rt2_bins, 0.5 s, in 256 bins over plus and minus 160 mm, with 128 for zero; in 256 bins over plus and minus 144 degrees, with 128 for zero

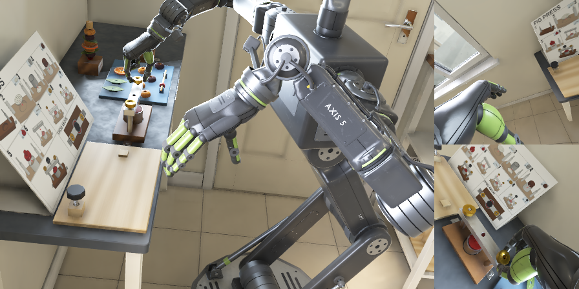R 419 -326 123, -1 -1 -100, 99 12 -1, 15, tips 15 25 124, 15 64 125, 7 45 63, -10 43 56, -22 41 51. L 406 358 325, 0 0 -100, -100 0 0, 96, tips 15 12 123, 21 -106 124, 4 -106 125, -13 -107 122, -28 -104 102. Base. Camera 613 987 806, -28 -78 -56, -96 26 13

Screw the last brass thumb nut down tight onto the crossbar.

0 127 128 128 128 128 103 254 128 128 128 128 128 128 128 128 128 128 128 128 128 128 128 128 128 128 128 128 128 0 128 128 128 128 128 128 128 128 128 128 128 128 128 128 128 128 128 128
